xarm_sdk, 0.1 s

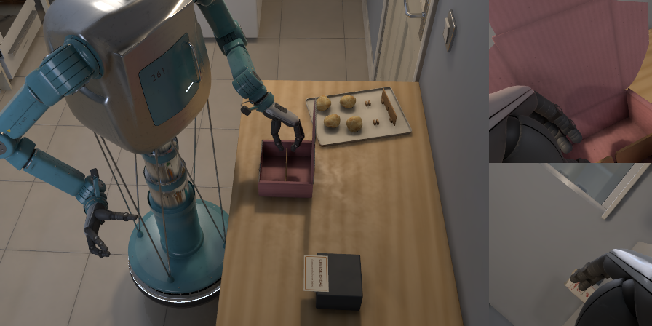R 223 -376 137, 98 12 15, 11 -99 8, 96, tips 15 -12 123, 21 106 124, 4 106 125. L 401 144 84, 26 -31 -92, -85 -52 -6, 20, tips 15 -30 125, 21 -65 125, 4 -64 125. Base. Camera 987 -801 1309, -41 51 -76, 82 57 -5
right.set_servo_cartesian([223.1, -376.4, 136.8, 27.2, -80.5, 159.6])
right.set_gripper_position(850)
right.move_thumb(15.0, -12.0, 123.1)
right.move_index(21.2, 105.6, 124.3)
right.move_middle(4.0, 106.3, 125.3)
left.set_servo_cartesian([400.9, 143.7, 84.1, -176.0, -23.4, -60.4])
left.set_gripper_position(175)
left.move_thumb(15.1, -29.5, 124.5)
left.move_index(21.2, -64.6, 125.0)
left.move_middle(3.7, -64.0, 125.2)
base.move(0.0, 0.0, 0.0)

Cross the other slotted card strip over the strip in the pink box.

left.set_servo_cartesian([381.4, 185.9, 102.5, -177.2, -15.6, -56.5])
left.set_gripper_position(177)
left.move_thumb(15.3, -29.4, 124.5)
left.move_index(21.2, -64.7, 125.0)
left.move_middle(3.8, -63.9, 125.2)
